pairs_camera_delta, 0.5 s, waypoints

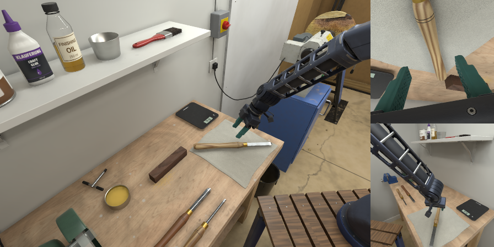R 246 33 984, -44 69 57, 4 66 -75, 62. Camera 1682, -4 -75 -66

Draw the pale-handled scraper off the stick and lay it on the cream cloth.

done
